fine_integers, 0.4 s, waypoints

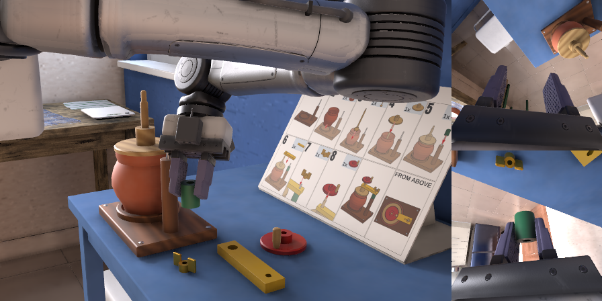R 280 -131 141, -35 -35 -87, 71 -70 0, 26. L 436 225 406, 0 0 -100, -71 -71 0, 56. Camera -7 -741 373, 48 84 -25, 87 -49 0
27968,-13092,14056,26399,10983,-6985,2643,43558,22481,40634,-29016,12015,-11,5626

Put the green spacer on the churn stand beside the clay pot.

29578,-2572,25194,26411,10971,-7016,1253,43559,22485,40642,-29018,12017,-12,5626
